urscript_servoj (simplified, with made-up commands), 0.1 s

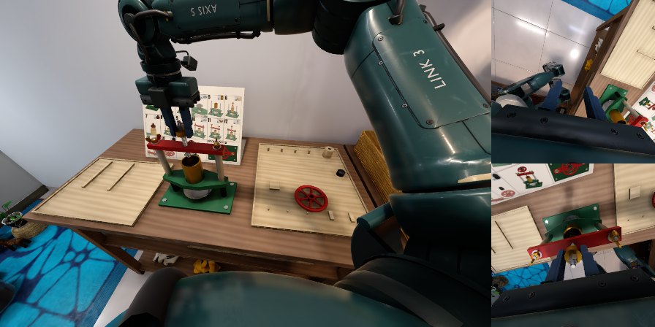R joints 126 10 -116 74 -51 84 87, 495 -33 253, 0 0 -100, -54 -84 0, 29. L joints 119 65 -81 119 -61 113 -53, 326 271 301, 0 0 -100, 91 -41 0, 42. Torso joints 291. Base. Head -24 42. Camera 106 -34 466, 68 -30 -67, -41 -91 0
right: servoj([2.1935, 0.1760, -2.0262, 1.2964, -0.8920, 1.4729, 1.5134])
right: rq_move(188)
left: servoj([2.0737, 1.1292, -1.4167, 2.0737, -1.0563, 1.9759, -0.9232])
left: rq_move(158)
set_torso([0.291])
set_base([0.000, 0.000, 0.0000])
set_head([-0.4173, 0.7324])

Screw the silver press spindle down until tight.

right: servoj([2.2572, 0.1373, -2.1317, 1.2945, -0.7972, 1.4277, 1.9781])
right: rq_move(255)
left: servoj([2.0745, 1.1280, -1.4165, 2.0726, -1.0556, 1.9767, -0.9227])
